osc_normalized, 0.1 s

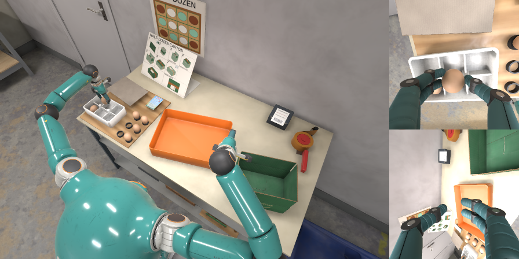R 426 -293 408, 72 8 -69, -69 -8 -72, 26, tips 0 -22 146, 12 21 147, -12 21 147. L 553 530 126, 6 8 -100, -29 -95 -9, 35, tips 0 26 145, 12 -24 146, -12 -28 147. Base. Camera -12 -364 1117, 50 25 -83, 44 -90 -1

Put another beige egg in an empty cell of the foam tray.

[0.000, 0.000, 0.000, 0.000, 0.000, 0.000, 0.60, 0.000, 0.000, 0.000, 0.000, 0.000, 0.000, 0.000, 0.000, 0.000, 0.029, 0.134, -0.010, 0.006, 0.014, 0.092, 0.67, 0.000, 0.000, 0.000, 0.000, 0.000, 0.000, 0.000, 0.000, 0.000, 0.000, 0.000, 0.000]
